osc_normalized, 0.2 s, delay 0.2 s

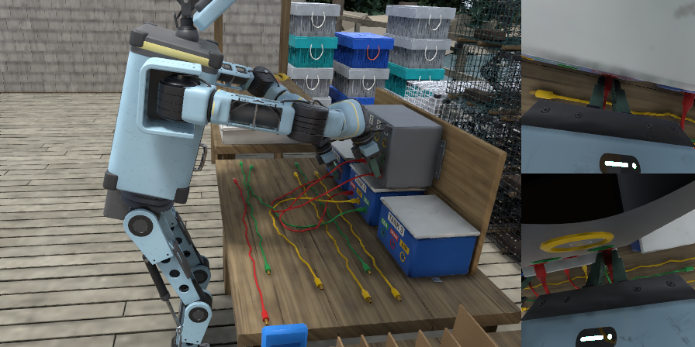R 653 -93 203, 45 -1 -89, 0 -100 2, 14. L 631 242 54, 45 1 -89, 1 -100 -1, 14. Base. Camera 72 -1358 738, 14 91 -38, 99 -14 3

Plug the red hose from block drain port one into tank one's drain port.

[-0.065, 0.000, -0.001, 0.000, 0.000, 0.000, 1.00, -0.053, 0.000, 0.000, 0.000, 0.000, 0.000, 1.00, 0.005, 0.000, 0.000]
